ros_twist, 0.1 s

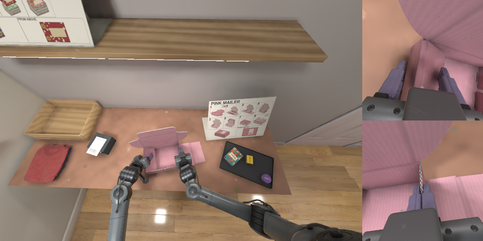R 463 -78 51, 82 -3 -57, -4 -100 -1, 6. L 474 138 61, 55 -27 -79, -5 -96 29, 62. Base. Camera 224 -18 878, 47 -13 -87, -27 -96 0

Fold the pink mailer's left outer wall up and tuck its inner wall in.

right_twist: {linear: {x: 0.000, y: 0.000, z: 0.000}, angular: {x: -0.02, y: 0.01, z: 0.02}}
right_gripper: {position: 0.000}
left_twist: {linear: {x: 0.003, y: 0.034, z: -0.067}, angular: {x: 0.63, y: 0.02, z: -0.03}}
left_gripper: {position: 0.022}
cmd_vel: {linear: {x: 0.000, y: 0.000}, angular: {z: 0.00}}
